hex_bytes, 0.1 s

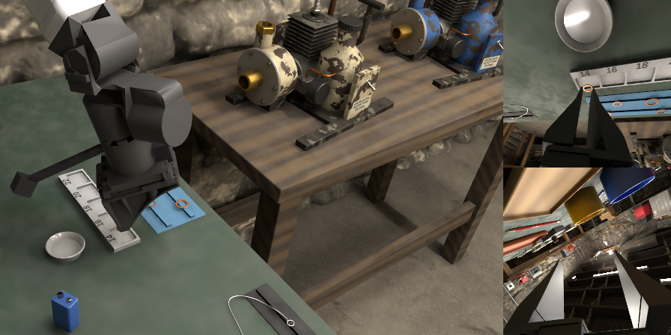R -85 467 133, 93 29 25, -16 -28 94, 75. L -102 547 591, 30 95 7, -22 0 98, 13. Camera 1399, 8 59 80, 99 -14 0

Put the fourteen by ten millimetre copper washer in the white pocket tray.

80080080080080080000080B7FF8268017FF7F6D68
